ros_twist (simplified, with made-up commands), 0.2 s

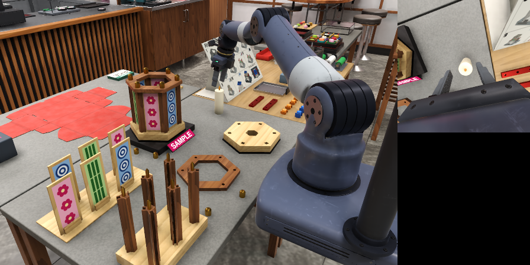R 606 -461 151, 21 0 -98, 0 -100 0, 60. Base. Camera -20 666 628, 47 -73 -49, -84 -54 -1

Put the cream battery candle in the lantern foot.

twist: {linear: {x: -0.027, y: -0.004, z: -0.049}, angular: {x: 0.04, y: -0.02, z: -0.04}}
gripper: {position: 0.060}
cmd_vel: {linear: {x: 0.000, y: 0.000}, angular: {z: 0.00}}
